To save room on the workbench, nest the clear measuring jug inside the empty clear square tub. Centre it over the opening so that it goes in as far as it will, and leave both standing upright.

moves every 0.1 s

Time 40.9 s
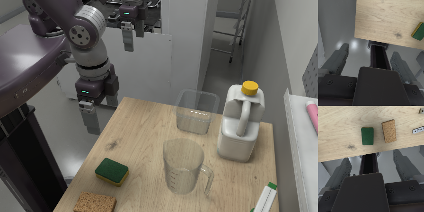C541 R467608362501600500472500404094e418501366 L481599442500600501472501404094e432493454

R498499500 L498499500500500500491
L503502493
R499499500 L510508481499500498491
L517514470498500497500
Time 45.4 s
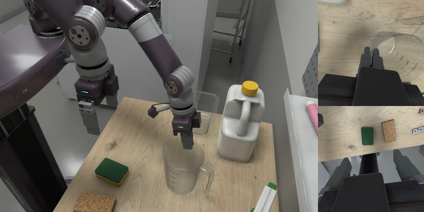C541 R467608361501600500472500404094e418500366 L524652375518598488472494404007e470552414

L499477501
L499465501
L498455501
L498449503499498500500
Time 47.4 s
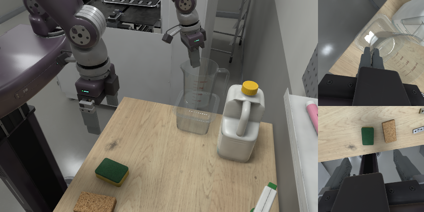C541 R467608362501600500472500404094e418500366 L535622444521598500528493404007e469520451

hold
hold
L498498500
hold
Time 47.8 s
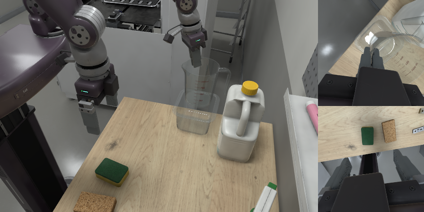C541 R467608362501600500472500404094e418500366 L535622444522598500528494404007e469520451

hold
hold
L499499499
hold
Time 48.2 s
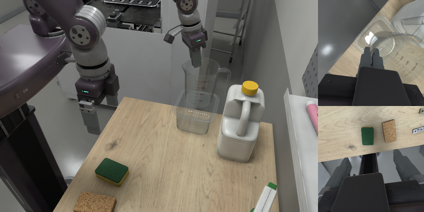C541 R467608362501600500472500404094e418500366 L535622444522598500528494404007e470520451

hold
hold
L498509500499500500500
L499519501
L500524501
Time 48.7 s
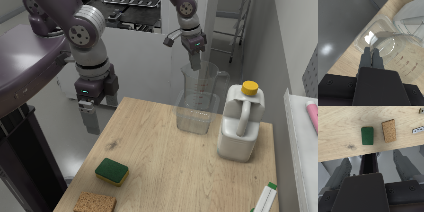C541 R467608362501600500472500404094e418500366 L535626444521598499528493404007e471523451

L499525500
L498526500
L497528500
L497528500
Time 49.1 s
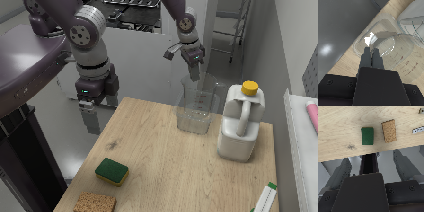C541 R467608362501600500472500404094e418500366 L535639444521598499528493404007e476531450

L497527500
L497522500
L498515500
L498510500
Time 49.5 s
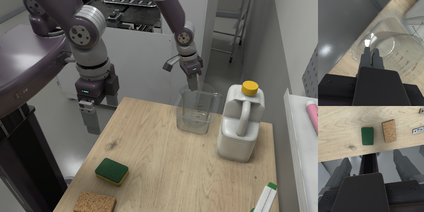C541 R467608362501600500472500404094e418500366 L535650444521598499528493404007e479538450

L498507499
L498503499
L499500500
hold
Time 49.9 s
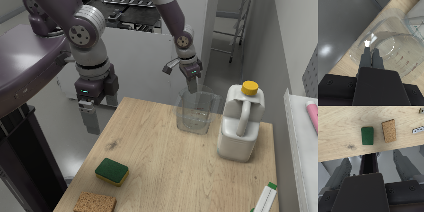C541 R467608362501600500472500404094e418500366 L535652444521598499528493404007e480540450

hold
L499500500500500500529
hold
hold
